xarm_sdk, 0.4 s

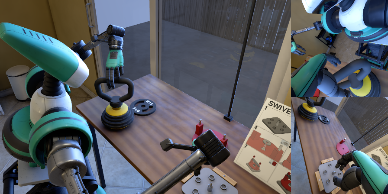R 437 -457 220, 0 1 -100, 58 82 1, 24, tips 15 27 124, 23 66 125, 6 67 125, -10 40 66, -21 39 59. L 358 99 253, 1 -1 -100, 49 87 0, 80, tips 15 1 125, 24 -93 126, 6 -95 125, -10 -41 63, -21 -39 59. Base. Camera 113 -829 803, 33 76 -56, 91 -42 -3
right.set_servo_cartesian([437.2, -457.3, 219.5, 179.6, -0.1, 144.6])
right.set_gripper_position(213)
right.move_thumb(15.2, 27.3, 123.9)
right.move_index(23.4, 66.2, 125.1)
right.move_middle(6.4, 66.5, 124.8)
right.move_ring(-10.3, 40.0, 66.0)
right.move_little(-21.2, 39.3, 59.4)
left.set_servo_cartesian([358.3, 99.3, 253.4, -180.0, 1.0, 150.8])
left.set_gripper_position(707)
left.move_thumb(15.2, 0.9, 124.5)
left.move_index(24.1, -93.4, 125.8)
left.move_middle(6.3, -94.7, 125.4)
left.move_ring(-9.8, -40.9, 63.0)
left.move_little(-21.4, -39.1, 58.7)
base.move(0.0, 0.0, 0.0)

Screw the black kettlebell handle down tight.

right.set_servo_cartesian([437.2, -457.3, 219.7, 179.6, -0.1, 144.6])
right.move_thumb(15.1, 27.1, 123.9)
right.move_index(23.4, 66.2, 125.4)
right.move_middle(6.4, 66.0, 125.1)
right.move_ring(-10.4, 40.1, 65.4)
right.move_little(-20.8, 39.3, 59.4)
left.set_servo_cartesian([364.3, 95.9, 256.6, -174.6, 0.4, 150.3])
left.set_gripper_position(710)
left.move_thumb(15.3, 1.0, 124.5)
left.move_index(24.0, -93.7, 125.8)
left.move_middle(6.3, -94.3, 125.4)
left.move_ring(-9.8, -40.9, 65.0)
left.move_little(-21.0, -39.1, 58.8)
base.move(0.1, 0.1, 0.0)
